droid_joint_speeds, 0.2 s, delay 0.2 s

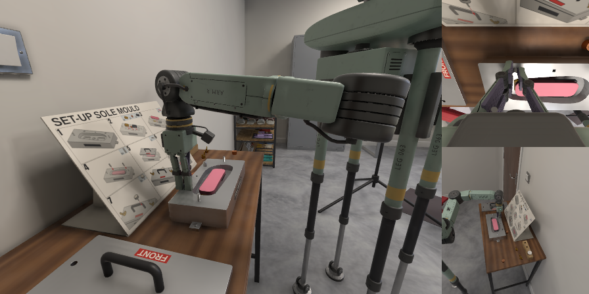R joints -44 98 82 102 80 97 161, 718 -63 869, 0 0 -100, -64 -77 0, 9. Torso joints 594. Base. Camera 826 409 1109, -40 -87 -29, -90 43 -4

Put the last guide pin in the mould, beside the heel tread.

[0.00, 0.00, 0.00, 0.00, 0.00, 0.00, 0.00, 0.84, 0.000, 0.000, 0.000, 0.00]
